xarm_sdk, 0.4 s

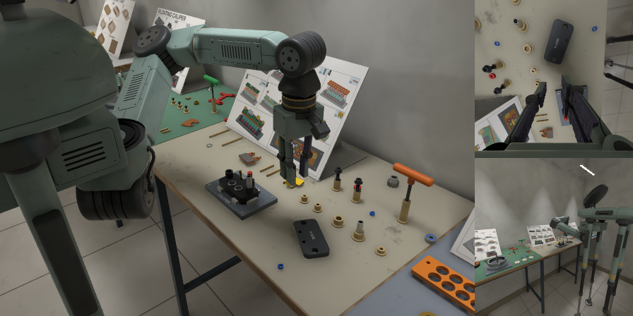R 564 -97 126, 0 1 -100, -98 18 0, 26. Base. Camera 87 -585 572, 48 71 -52, 81 -59 -5
arm.set_servo_cartesian([563.6, -96.8, 126.1, 179.7, 0.4, -100.4])
arm.set_gripper_position(187)
base.move(0.0, 0.0, 0.0)

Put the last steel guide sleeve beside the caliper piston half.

arm.set_servo_cartesian([605.2, -190.6, 122.7, 180.1, 0.1, -100.4])
base.move(0.0, 0.2, 0.0)
